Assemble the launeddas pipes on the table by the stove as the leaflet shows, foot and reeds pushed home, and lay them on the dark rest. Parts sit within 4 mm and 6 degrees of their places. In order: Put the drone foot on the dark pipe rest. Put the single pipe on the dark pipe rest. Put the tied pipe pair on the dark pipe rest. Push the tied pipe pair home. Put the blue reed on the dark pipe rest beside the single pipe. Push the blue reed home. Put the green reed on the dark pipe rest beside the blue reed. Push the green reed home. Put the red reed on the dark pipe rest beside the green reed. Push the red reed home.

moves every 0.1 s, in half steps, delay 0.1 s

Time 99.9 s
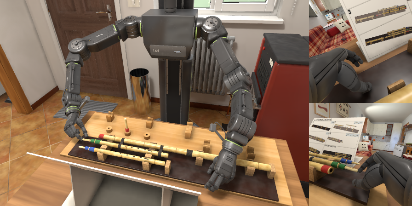C535 R420646401557567453475459412013t512522605i512557605m505537562r491534555l482534549e398591506 L540650351461592500527512596051t512493604i520429605m505429605r492466555l482467550e586610444

R521500494
hold
R520500495
Lt497501501
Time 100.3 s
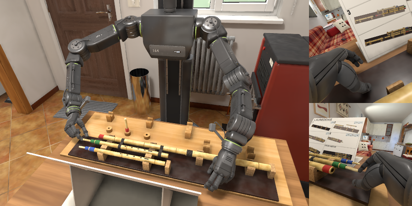C535 R421646401557567452475459412013t512522605i512557605m505537562r491534555l482534549e398591506 L540650351461592500527512596051t511493604i520429605m505429605r492466555l482467550e586610444

Ri501498500
hold
Ri501497500 Lt498502500
R510500497
R494500501t500500499
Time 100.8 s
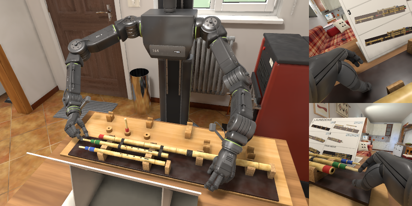C535 R421646401557567452474459412013t512522605i512557605m505537562r491534555l482534549e398591506 L540650351461592500527512596051t512492605i520429605m505429605r492466555l482467550e586610444

R484498499 Lt498502500
R481496494i501497499
R484494486
R489492479i500501500 Lt494503500
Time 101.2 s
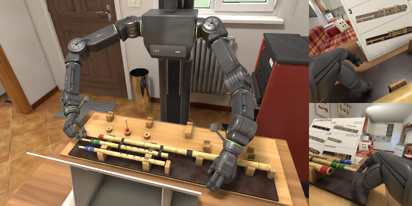C535 R418645400558567453476459412011t513522604i513554605m505537562r491534555l482534549e398590504 L541650351461592500526512596051t515492605i520429605m505429605r492466555l482467550e587610444

R502492477
R519494479
R539498480 Lt494503500
R560500481
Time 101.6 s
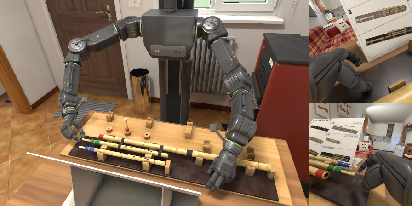C535 R421644397558567453476459412012t513522604i513556605m505537562r491534555l482534549e400589502 L540650351461592500527512596051t514492605i520429605m505429605r492466555l482467550e586610444

R568500479 Lt494503499
R567500482
R551500486
R531500491
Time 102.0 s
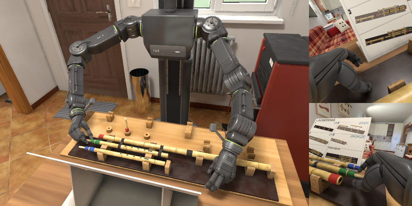C535 R430644394558567453476459412012t513522604i513556605m505537562r491534555l482534549e401593501 L540650351461592500527512596052t513493604i520429605m505429605r492466555l482467550e586610444

Lt494503500
hold
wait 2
Rt500504500i500496500l501499501
Lt494502500
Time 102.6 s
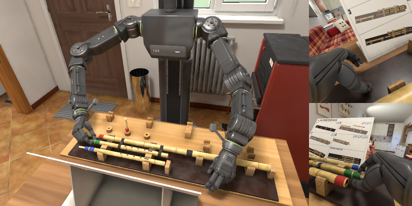C535 R431644394558567453476459412012t513522604i513556605m505537562r491534555l482534549e402594501 L540650351461592500527512596052t513493604i520429605m505429605r492466555l482467550e586610444

Rt500504500i500495500
Rt500503500i500495500
Rt500503500i500495500 Lt494502501
Rt500503500i500494500
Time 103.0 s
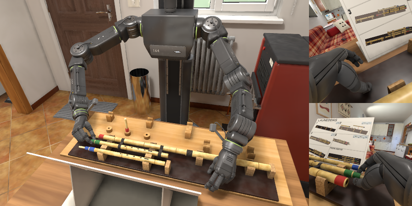C535 R431644394558567453476459412005t513527604i513551606m505537562r491534555l482533550e402594500 L540650351461592500527512596051t513493604i520429605m505429605r492466555l482467550e586610444

Rt500501500i500497499
Rt500505498i501493497m500500499r500500499l500500499
Rm500500497r500500497l500500498
Rt500507498i501493498
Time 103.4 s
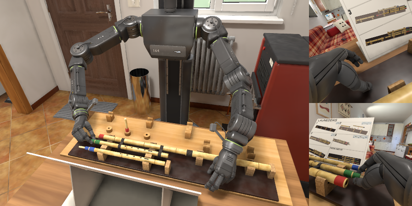C535 R431644394558567453476459412004t513527604i513549605m505537562r491534555l482533550e402594500 L540650351461592500527512596051t513492605i520429605m505429605r492466555l482467550e586610444

R499500498l501500498 Lt494503499
R497500499m500500497r500500498l501500498
R496500500500502500500r500500498
R496502500
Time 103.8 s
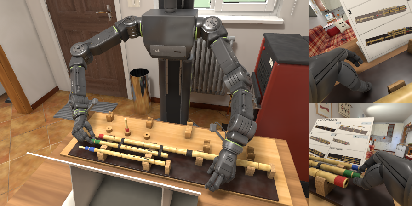C535 R431644394558567453476459412004t513527604i513549606m505537558r492534552l483533547e402594500 L540650351461592500527512596051t513493605i520429605m505429605r492466555l482467550e586610444

Rm500500498r500501498l500501499
hold
hold
hold
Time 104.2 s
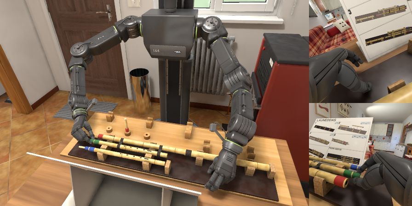C535 R430644394557567453475459412005t513526604i513549606m505537556r492534550l482534546e402595501 L540650351461592500527512596051t513493604i520429605m505429605r492466555l482467550e586610444

R502500499t500503499i500496499
R502498499t500499500i500499500
Ri500501500
Rt500498500i500502500
Rt500498500i500503500
Rt500497500
R502498499t500496500i499506500m500500502r500500502l500500501
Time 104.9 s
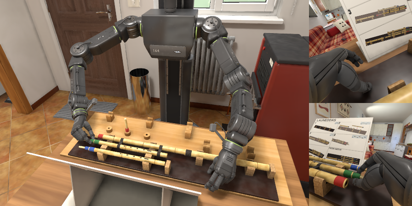C535 R430644394557567453475459412008t513524604i513552606m505537556r492534550l482534546e401594501 L540650351461592500527512596051t513493604i520429605m505429605r492466555l482467550e586610444

R501496502t500498500m500501503r500499504l500500502
R499486507m500501503l500500502
R496476513m500500502r500500503
R496458522501498502500m500500502r500500502l500500501
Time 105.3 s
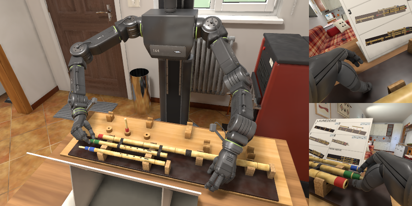C535 R430642395557567453475459412013t513522604i512557606m505538559r492534554l482534548e400593502 L540650351461592500527512596051t513493604i520429605m505429605r492466555l482467550e586610444

R499448530501498506500l500500501
R512448528502496517500l500500501
R524458521503496528500m500500501
R538466514505494538500
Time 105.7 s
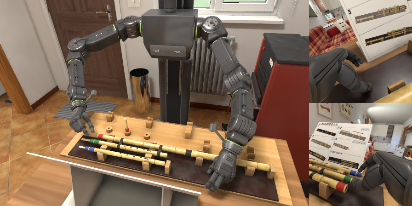C535 R431634399551573454480458411013t513522604i512557606m505538561r492534555l482534549e397589508 L540650351461592500527512596051t513493604i520429605m505429605r492466555l482467550e586610444

R546472513506494544500m500499501
R550474511506492548500l501499501
R550474511504492549500l500499501
R552472510504492549500m500500501
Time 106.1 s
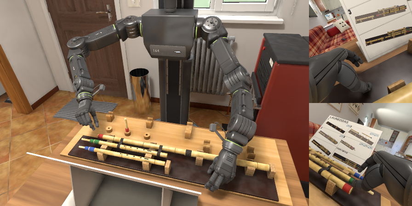C535 R437631401535584458493457410013t513522604i512557606m505537561r492533555l482533550e396588508 L540650351461592500527512596051t513493604i520429605m505429605r492466555l482467550e586610444

R552472510504494549500l500500501
R552472510506494548500m500500501
R552474510506494548500
R552478510507492550500
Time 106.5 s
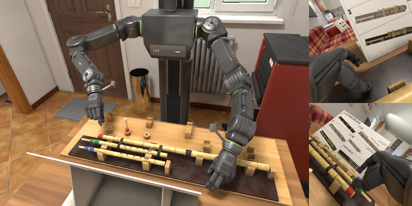C535 R444627403512591461507460409013t513522604i512557606m505537562r492534555l482533550e397586504 L540650351461592500527512596051t513493604i520429605m505429605r492466555l482467550e586610444

R553484512507492550500
R554492518505492551500
R555502522506494548500e524488454
R557508525504494549500e530490449
